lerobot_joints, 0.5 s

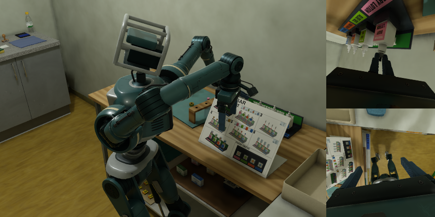R joints 134 18 -102 84 -49 98 -116, 413 -49 446, 0 0 -100, 0 -100 0, 110. L joints -7 111 -76 86 -81 -46 27, 275 738 121, 80 33 -50, -38 92 0, 11. Torso joints 439. Base. Camera 715 -1022 1073, -43 75 -50, 88 48 -4
{"right_j1.pos": 134.2, "right_j2.pos": 18.3, "right_j3.pos": -102.4, "right_j4.pos": 83.7, "right_j5.pos": -48.9, "right_j6.pos": 97.6, "right_j7.pos": -116.4, "right_grip.pos": 100, "left_j1.pos": -6.6, "left_j2.pos": 111.0, "left_j3.pos": -75.9, "left_j4.pos": 85.6, "left_j5.pos": -80.9, "left_j6.pos": -45.7, "left_j7.pos": 27.5, "left_grip.pos": 10, "t1.pos": 439.3, "forward.pos": 0.0, "left.pos": 0.0, "turn_left.pos": 0.0}

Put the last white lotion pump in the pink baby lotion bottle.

{"right_j1.pos": 134.2, "right_j2.pos": 18.2, "right_j3.pos": -102.4, "right_j4.pos": 83.6, "right_j5.pos": -48.9, "right_j6.pos": 97.6, "right_j7.pos": -116.4, "right_grip.pos": 100, "left_j1.pos": -6.8, "left_j2.pos": 110.6, "left_j3.pos": -75.6, "left_j4.pos": 85.3, "left_j5.pos": -81.2, "left_j6.pos": -45.1, "left_j7.pos": 27.7, "left_grip.pos": 20, "t1.pos": 439.3, "forward.pos": 0.0, "left.pos": 0.0, "turn_left.pos": 0.0}
